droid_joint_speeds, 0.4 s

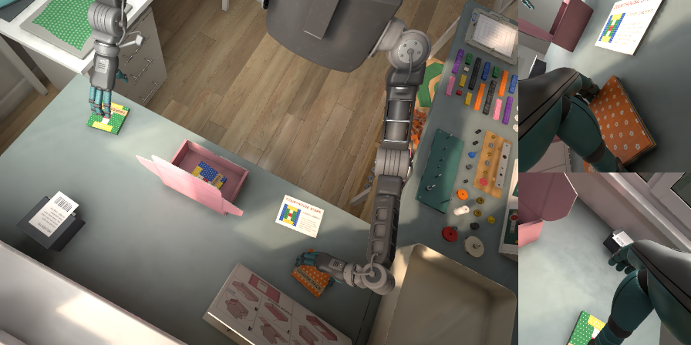R joints -5 127 -27 118 -59 6 172, 464 -455 955, 7 0 -100, 97 21 7, 96, tips 15 -22 117, 21 116 118, 4 116 119, -12 117 116. L joints 39 26 -7 54 -112 91 62, 621 343 790, 34 -10 -94, 23 97 -2, 96, tips 14 15 122, 20 -109 122, 4 -107 124, -13 -105 121. Torso joints 399. Base. Camera 802 80 1814, -36 -5 -93, -44 89 13

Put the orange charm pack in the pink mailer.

[0.00, 0.00, 0.00, 0.00, 0.00, 0.00, 0.00, 0.00, 0.000, 0.000, 0.000, 0.000, 0.000, 0.000, 0.000, 0.000, 0.000, 0.000, 0.000, 0.000, 0.01, 0.08, 0.05, 0.37, 0.05, 0.19, 0.35, 0.03, 0.000, 0.000, 0.000, 0.000, 0.000, 0.000, 0.000, 0.000, 0.000, 0.000, 0.000, 0.000, 0.000, 0.000, 0.000, 0.000]
